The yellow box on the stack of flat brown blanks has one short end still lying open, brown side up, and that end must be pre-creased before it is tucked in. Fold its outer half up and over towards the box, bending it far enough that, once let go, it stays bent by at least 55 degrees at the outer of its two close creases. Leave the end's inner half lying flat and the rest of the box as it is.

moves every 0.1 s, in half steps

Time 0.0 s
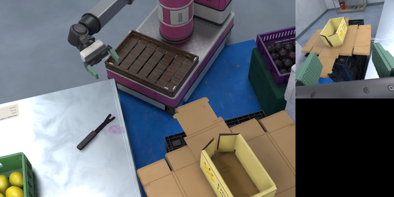C553 R436803511563519424422508438094e416801570

R500498500
R510508506497498506500
R526522513495492514500
R547538523493488523500
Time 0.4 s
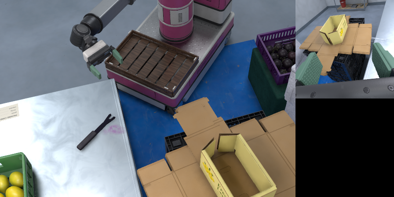C553 R440806513564522426424502435094e418802571

R560550526489486530500
R567556533486484533500
R566556535488482535490
R567554536488482535500
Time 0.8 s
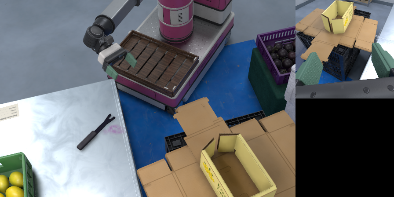C553 R453818519566531431434480428084e428808575

R569554534488482535478
R567554536488482535500
R567554536489482533485
R566554535489484533500
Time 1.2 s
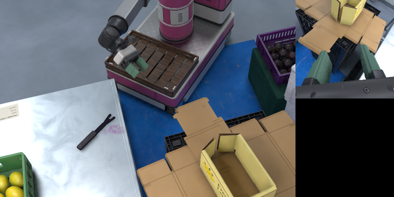C553 R467829526565541436451459423055e441814579

R566556535488484535486
R566556535488482535500
R566554535488482535486
R566554535488482535500
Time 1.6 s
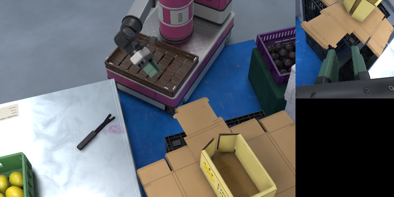C553 R481841533561551440472443423027e455820585

R564554533488484535485
R564556530488484535500
R564558530488484535488
R564558530488482535500
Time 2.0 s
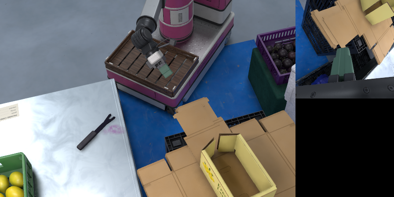C553 R494853539554561442496432426000e470827591

R563558529489482533500
R562558526489482533500
R562560523488482535500
R558558522488484535500
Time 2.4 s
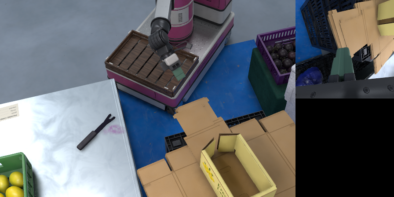C553 R507865544546568443522429433000e486835596

R552554517489486530500
R543546512491488525500
R529536507494490519500
R517520505496494510500
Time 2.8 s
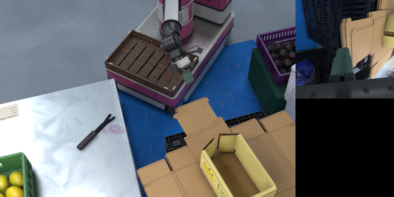C553 R515874546539572442539430440000e497841599

R506508503499498504500
hold
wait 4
R497496500
hold
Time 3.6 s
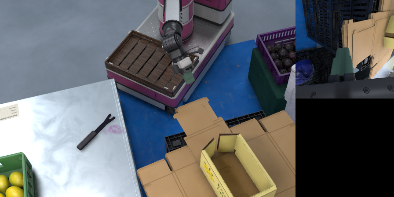C553 R516875546538572442540431440000e498842599

R497496500
hold
hold
R493498496
R463502481
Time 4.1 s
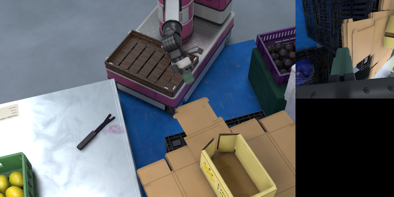C553 R515875545538572442540431440000e498842599

R430506461
R411510447
R410512441
R416518438
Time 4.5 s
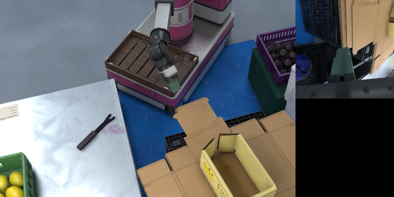C553 R498877535538572442540431440000e484844589

R424524435500498500500
R448538429
R472552429
R502558438
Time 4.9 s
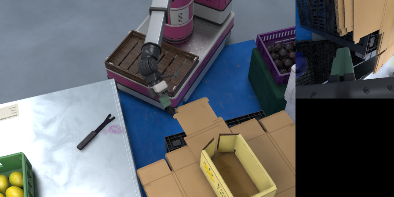C553 R489886521539572443540431440000e474851575

R520552448
R525544460
R521532470
R514520478
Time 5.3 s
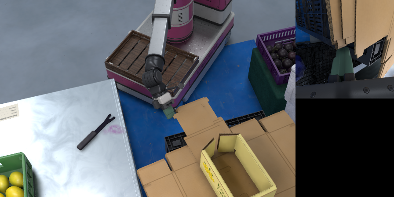C553 R493895513539572443540431440000e477859566

R512508484
R509486490
R508464494
R508452497
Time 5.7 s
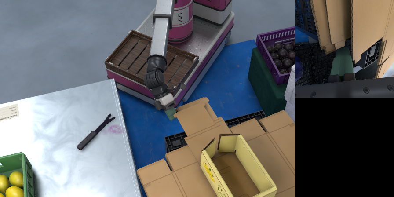C553 R495891511539572443540431440000e479858564

R510448498500502500500
R508442494500506500500
R505438488500512500500
R505434483499516499500
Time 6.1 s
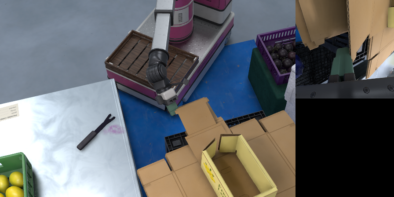C553 R497880509536572441537431438000e482848563

R506432478499518499500
R511434472500518500500
R514436467501518501500
R518442462501518501500
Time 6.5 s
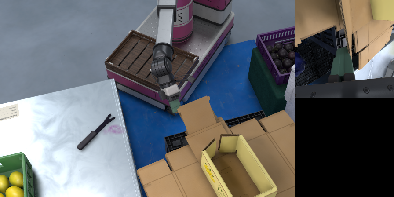C553 R500868504528573437529431434000e487837560

R519448455501520501500
R523460448501514501500
R525472442503506500500
R528484439
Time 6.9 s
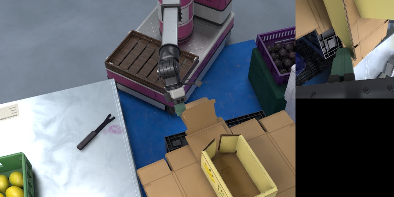C553 R504860493522574436524432430000e494829550

R526494438503500500500
R528510439
R526520440501500501500
R527530443501500501500
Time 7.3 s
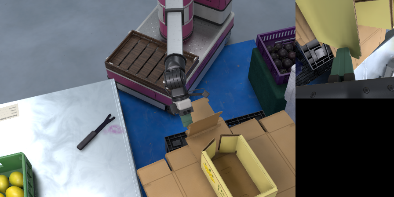C553 R510863480522575437525434429000e500829537

R522534445503500500500
R521540449503500500500
R519542452501500501500
R516544461501500501500
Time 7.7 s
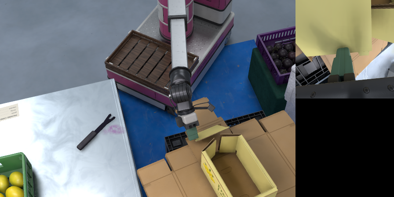C553 R514872470521576438525435428000e504836526

R513544471
R508534483
R505524491
R501512496
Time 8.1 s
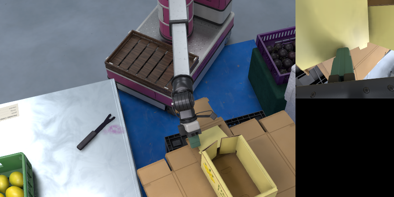C553 R516878466521576439525435428000e506843521

R500504500501500501500
hold
hold
R494472510
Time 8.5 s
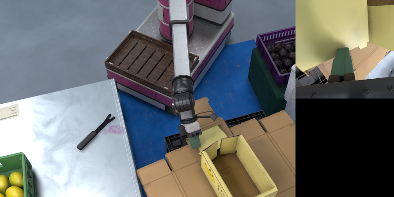C553 R516879466521577439525436428000e506843521

R489446525
R484420545
R485412562500500500520
R495414578
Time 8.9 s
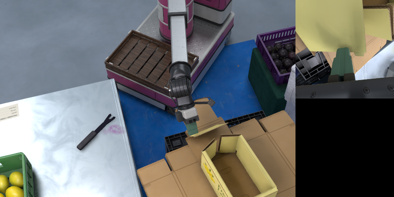C553 R514863476521577439525436428000e504831529

R509424589499500499540
R528438598499500499540
R538450601500500500540
R545466591500500500540
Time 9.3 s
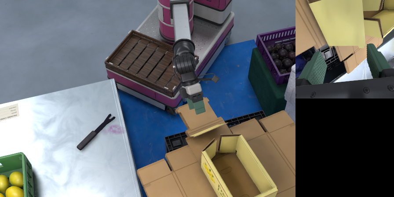C553 R520852496521577439525436428087e509820547

R541476574500500500518
R528488544
hold
hold
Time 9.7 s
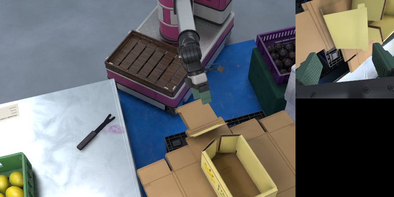C553 R525850503521576439525435428094e514818557

hold
hold
hold
hold
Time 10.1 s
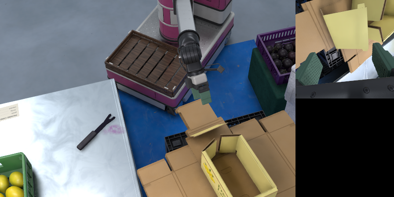C553 R525850503521576439525436428094e514818557

hold
hold
R499496501
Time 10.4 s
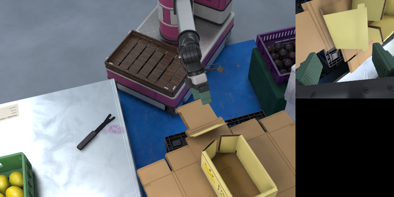C553 R525850503521576439525436428094e514818557

done
